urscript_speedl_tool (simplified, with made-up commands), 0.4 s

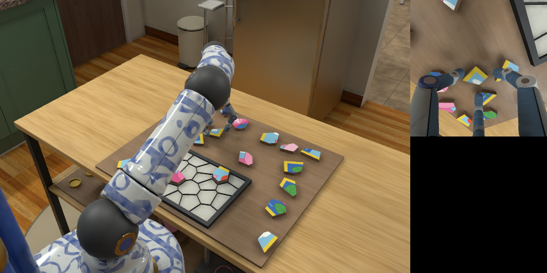R 17 782 1030, 0 100 -1, -99 1 16, 61, tips 0 -38 147, 33 19 147, -33 20 147. Base. Camera 828, -1 62 78, 100 2 0

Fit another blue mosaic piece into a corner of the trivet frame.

speedl(in_tool([-0.002, -0.007, 0.034, -0.01, -0.01, 0.01]), a=5)
rq_move(180)
set_thumb([0.000, 0.020, 0.000])
set_index([-0.016, -0.009, 0.000])
set_middle([0.016, -0.009, 0.000])
set_base([0.000, 0.000, 0.000])
